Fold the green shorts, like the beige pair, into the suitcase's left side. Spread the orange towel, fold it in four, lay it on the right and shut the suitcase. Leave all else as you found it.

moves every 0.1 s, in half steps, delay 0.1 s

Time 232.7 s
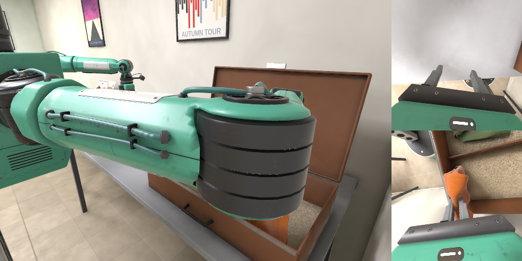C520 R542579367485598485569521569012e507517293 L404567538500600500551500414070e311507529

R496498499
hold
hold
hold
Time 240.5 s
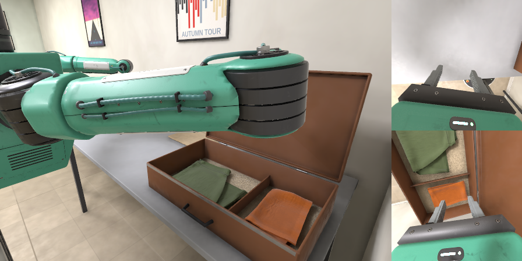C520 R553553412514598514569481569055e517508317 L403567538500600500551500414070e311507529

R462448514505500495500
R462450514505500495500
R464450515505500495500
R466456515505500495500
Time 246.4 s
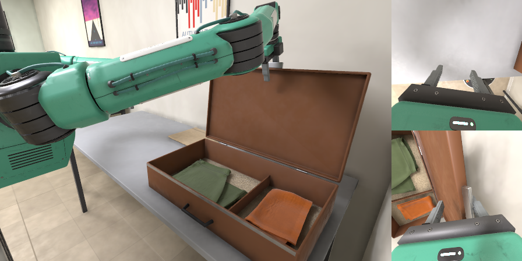C520 R570516458528592529564460565066e517492360 L403567538500600500551500414070e311507529

R464490466
R463492463500500500497
R463494462
R463496462502500500497
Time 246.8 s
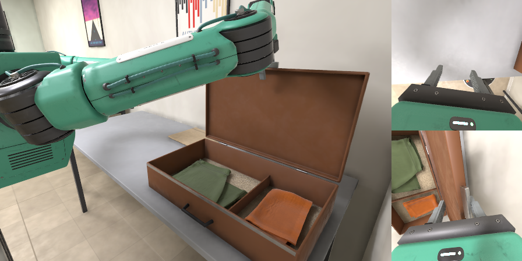C520 R562515451529591529564459565059e518492350 L403567538500600500551500414070e311507529

R467496464
R468498467500500500500e499498467
R473500472
R476500477500500500500
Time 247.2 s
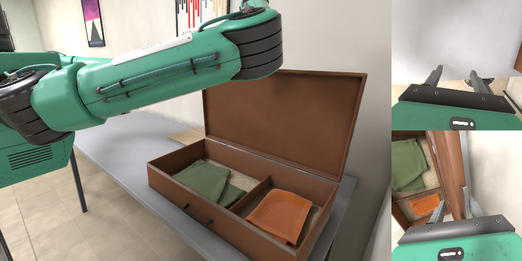C520 R556515445529591529564459564056e518492343 L403567538500600500551500414070e311507529

R481500484
R486500487
hold
hold
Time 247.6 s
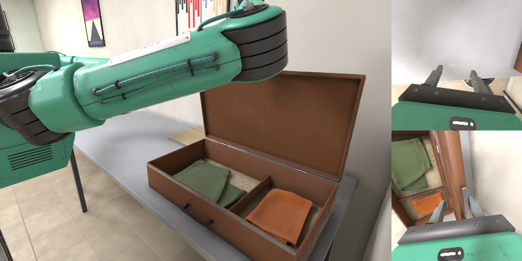C520 R552515441529591529564459564056e518493338 L403567538500600500551500414070e311507529

hold
hold
hold
R498498500
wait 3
R490498490
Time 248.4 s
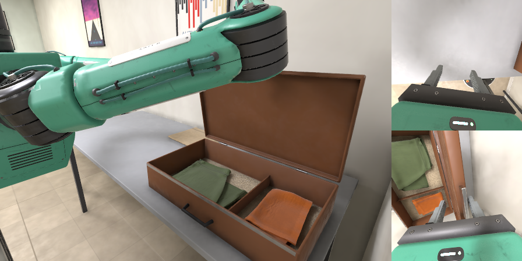C520 R552515441529591529564459564056e518493338 L403567538500600500551500414070e311507529

R483500482
R475502474
R468504467502500498500
R460508459
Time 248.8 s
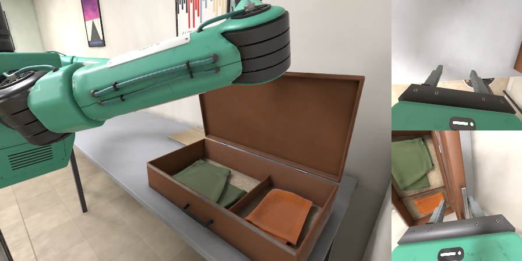C520 R549516438529591529564458564056e518494333 L403567538500600500551500414070e311507529

R455512454
R453516453500500500500
R453518453
R455522454500500500500e492512453
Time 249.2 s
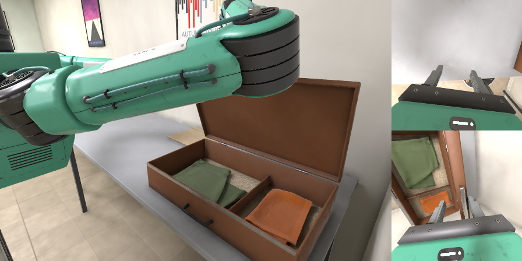C520 R539519428530590530564457564056e517497322 L403567538500600500551500414070e311507529

R454524456
R454526456500500500500
R456530456
R458532456502500498500
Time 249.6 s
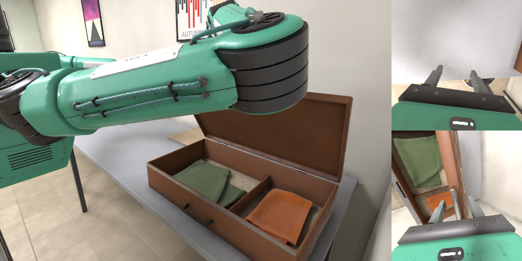C520 R530525419531590531564457564056e514501312 L403567538500600500551500414070e311507529

R458532458
R459534461
R461536463
R463540463500500500500
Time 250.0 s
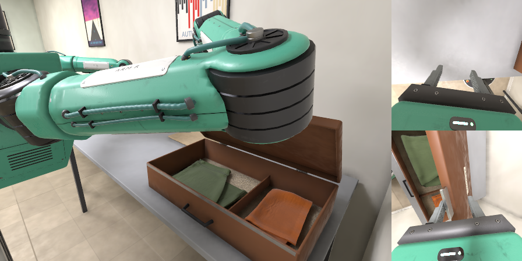C520 R521533410532589532563455563056e511506302 L403567538500600500551500414070e311507529

R465544464
R468548467
R470552469502500500503
R471556471
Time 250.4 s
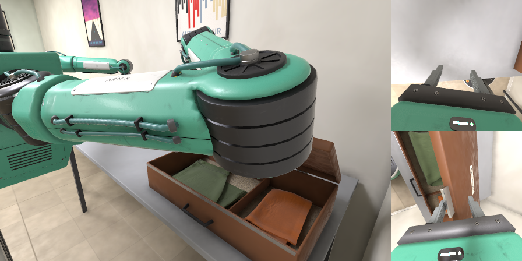C520 R514543403532589532563455563056e508511294 L403567538500600500551500414070e311507529

R473558474500500498503
R476558477
R478558479
R481556482502500500500
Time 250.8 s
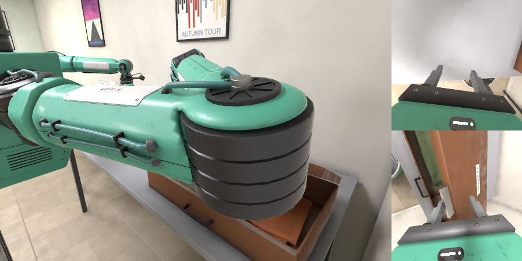C520 R509556398533589532563454563063e504516288 L403567538500600500551500414070e311507529

R483552484502500498504
R486546487
R490538490
R493528494
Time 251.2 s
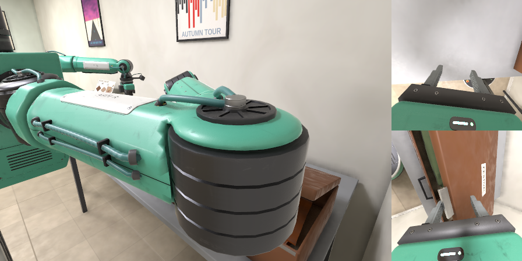C520 R506567395534588533562453562067e502518285 L403567538500600500551500414070e311507529

R497520497502500498500
R498510498
hold
R500498500
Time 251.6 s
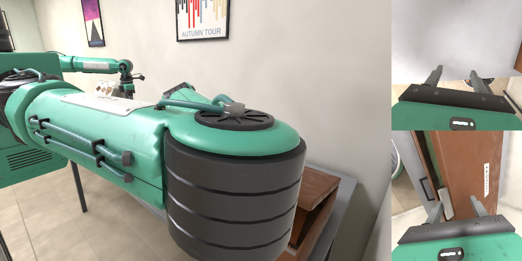C520 R505571394534588534562452562067e501519284 L403567538500600500551500414070e311507529

hold
R500498500500500500503
R500502500
R500508500500500498506
R498516500
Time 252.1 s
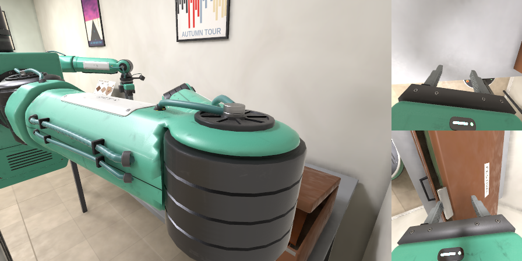C520 R505572394534588534562452562074e501519284 L403567538500600500551500414070e311507529

R498524498503500497503
R498530498505500497500
R497534497505500497503
R497536497
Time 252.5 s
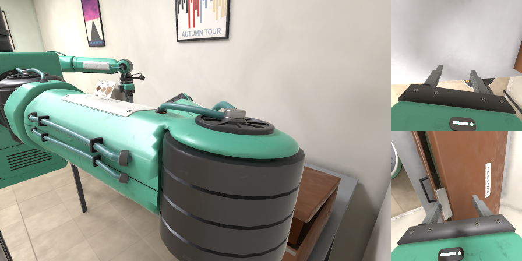C520 R504578393535587535561450561082e501520283 L403567538501600500551500414070e311507529

R498538498503500497503
R500538500503500497500
R500534500503500497503
R502534502503500497500
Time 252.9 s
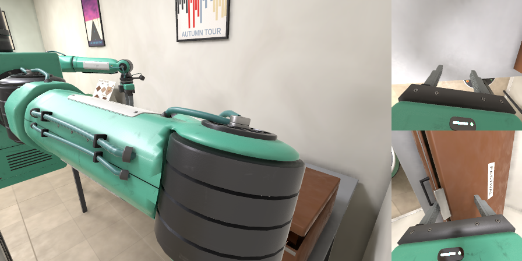C520 R504587393537585537560448560090e501521283 L403567538500600500551500414070e311507529

R502532502505500497500e510500510
R503526503
R503520505503500497504
R505518505
